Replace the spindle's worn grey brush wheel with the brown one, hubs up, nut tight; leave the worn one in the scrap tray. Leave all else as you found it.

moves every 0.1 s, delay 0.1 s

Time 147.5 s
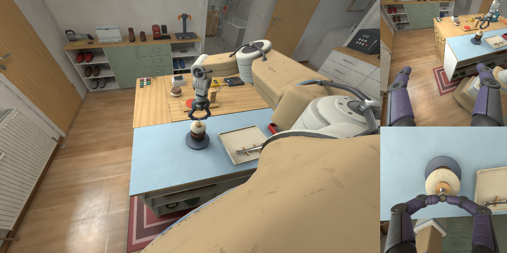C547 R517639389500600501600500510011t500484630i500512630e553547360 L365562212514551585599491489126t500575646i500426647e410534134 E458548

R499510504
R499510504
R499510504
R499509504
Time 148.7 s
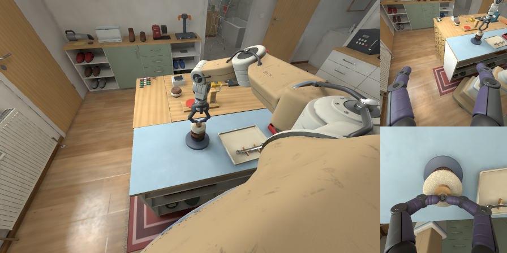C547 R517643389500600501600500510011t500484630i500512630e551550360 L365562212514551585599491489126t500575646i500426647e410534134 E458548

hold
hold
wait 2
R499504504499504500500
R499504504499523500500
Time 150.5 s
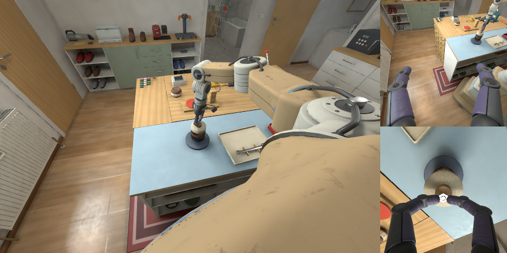C547 R517643389500600500440500420011t500485630i500513631e552556360 L365562212513551585599491489126t500575646i500426647e411534135 E458548

R500505506500557499500e504497500
R501505505499556499500e504498500
R501505505499556500500e505497501
R501505505499557500500e505498501
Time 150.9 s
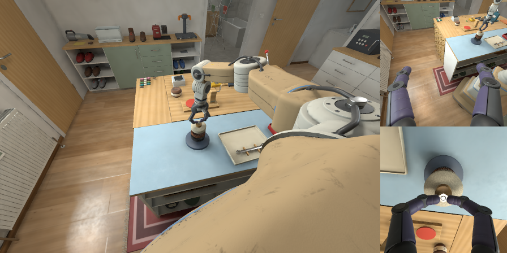C547 R517643389500600501400500498011t500485630i500513631e552556359 L365562212514551585599491490126t500575646i500426647e411534134 E458548

R501505505500556500500e504498502
R501505505500557499500e504499500
R501505505499556500500e504496501
R501505505499556500500e504496501
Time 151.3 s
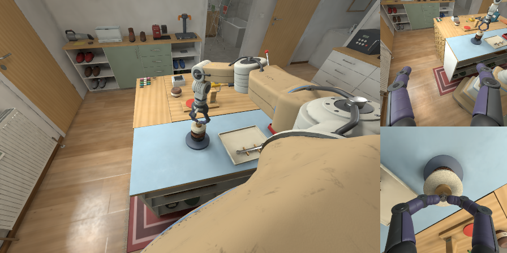C547 R517643390500600501430499571011t500485630i500513631e552556359 L365562212513551585599491489126t500575646i500426647e411534134 E458548

R501505505499556500500e504496501
R501505504499556500500e505499501
R501505504499553500500e506502500
R501505504499533499500e505501499
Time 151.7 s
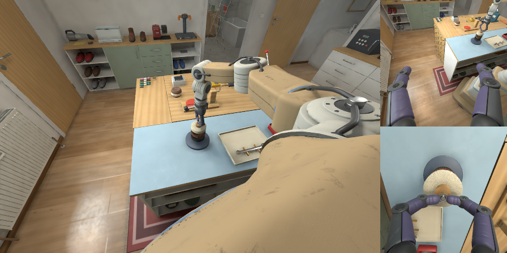C547 R517643390500600501491499600011t500485630i500513631e552557359 L365562212513551585599491489126t500575646i500426647e411534134 E458548

R501505504499513499500e504498500
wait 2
R499504504499500500500
hold
Ri500488493
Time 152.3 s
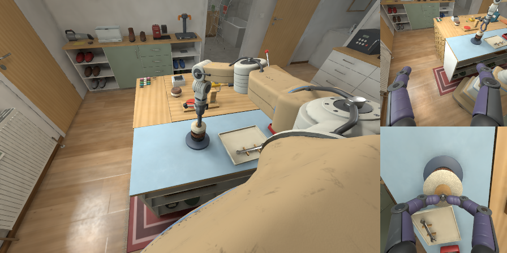C547 R517643390500600500504500600011t500485630i500513631e552557359 L365562212513551585599491489126t500575646i500426647e411534134 E458548

hold
R499503504
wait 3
Rt500505498i500489494
R499504504t500502499i500495497
R500505504t500499500i500501500
Rt500497500i500503500
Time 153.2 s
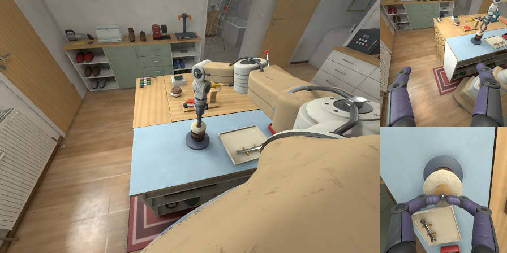C547 R517643390500600500503500600011t500485630i500513631e552557359 L365562212514551585599491489126t500575646i500426647e411534134 E458548

R499505504499496499500t500495500i500505500
R498504504500477499500t500495500i500508500
R498504504500457500500t500497500i500506500
R499504505499447500500t500499500i500503500
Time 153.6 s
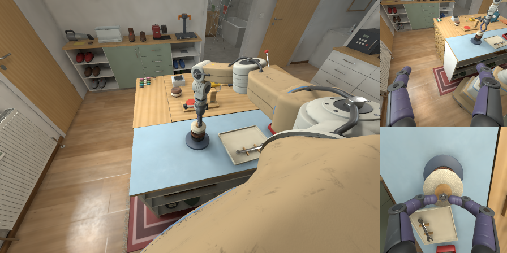C547 R517644389500600501473499596023t500479630i500520631e552556359 L365562212514551585599491489126t500575646i500426647e410534134 E458548

R498504504498444500500
R498504504499444499500
R498504504499444500500
R499504504499444500500e502486503
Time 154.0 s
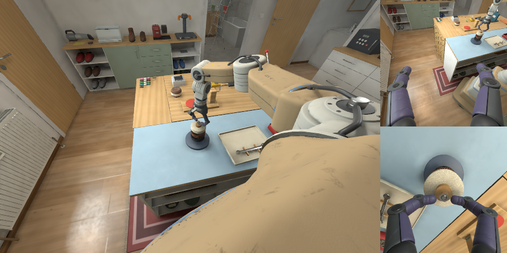C547 R517644390500600501412500548024t500479630i500520631e551554359 L365562212514551585599491489126t500575646i500426647e410534134 E458548

R499503504499443500500
R499504503499444499500
R499504504499444499500
R499504504499444500500
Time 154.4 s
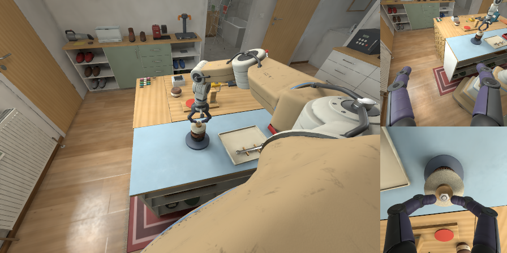C547 R517644390501600500405501469024t500479630i500520631e550551360 L365562212513551585599491489126t500575646i500426647e410534134 E458548

R499504504499444500500
R499504504499445500500
R499503503499444500500
R499503503499443500500
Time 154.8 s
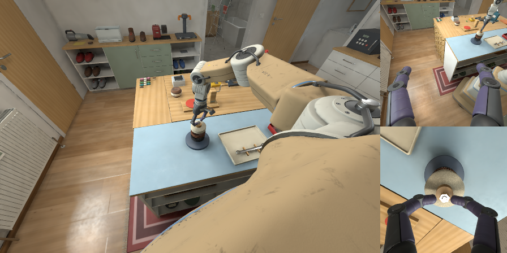C547 R517644390500600500448500414024t500479630i500520631e550549360 L365562212514551585599491489126t500575646i500426647e410534134 E458548

R499504504500445499500
R499504504500445500500
R499504504499444500500e502492501
R499504504499444500500e503495501
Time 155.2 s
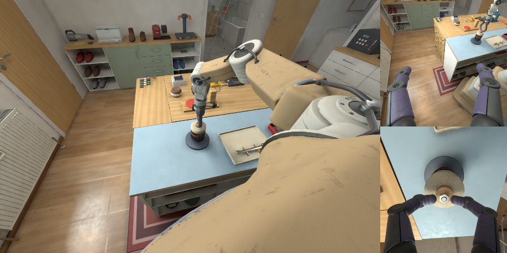C547 R517644389500600500535500406024t500479630i500520631e549547360 L365562212514551585599491489126t500575646i500426647e410534134 E458548

R499504504499444500500e502493501
R499504504500444500500e503492502
R499504503500445500500e504493502
R499503503499445500500e503493501
